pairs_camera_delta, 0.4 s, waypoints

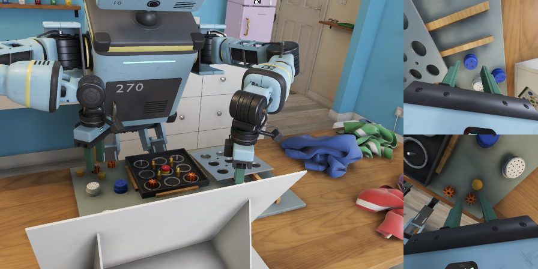R -297 76 951, -9 89 45, -26 41 -87, 39. L 95 122 890, -7 89 44, -9 44 -90, 46. Base. Camera 557, 8 -89 -44

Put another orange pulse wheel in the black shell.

R: position x=-1 y=+13 z=+6 rotation rx=-0.1 ry=+0.1 rz=+0.0 | L: position x=+0 y=+0 z=+0 | base forward=+0 left=+0 turn_left=+0.0
